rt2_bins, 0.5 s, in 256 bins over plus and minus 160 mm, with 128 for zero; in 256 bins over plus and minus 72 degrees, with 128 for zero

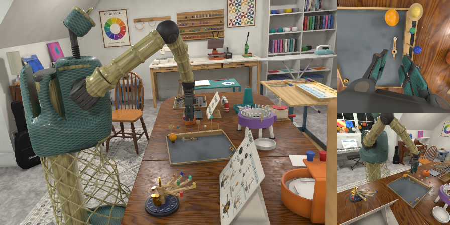R 696 -13 936, -2 1 -100, 47 89 0, 38. Base. Camera 132 -1646 1560, 24 92 -32, 96 -27 -8

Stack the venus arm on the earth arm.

0 136 128 78 127 126 151 168 128 128 128
